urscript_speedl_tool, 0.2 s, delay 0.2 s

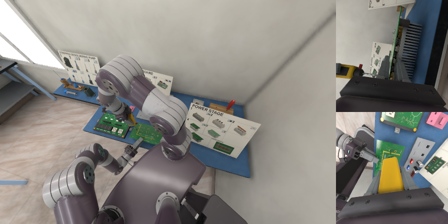R -231 617 338, 23 97 3, -15 0 99, 46. L -189 780 262, 60 0 80, 0 100 0, 18. Base. Head -49 57. Camera 852, 0 84 54, 100 0 0

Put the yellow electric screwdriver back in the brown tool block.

speedl(in_tool([-0.003, 0.001, -0.004, -0.04, 0.00, -0.18]), a=5) # right
rq_move(156) # right
speedl(in_tool([0.000, 0.000, 0.000, 0.00, 0.00, 0.00]), a=5) # left
rq_move(196) # left
set_base([0.000, 0.000, 0.00])
set_head([0.00, 0.00])
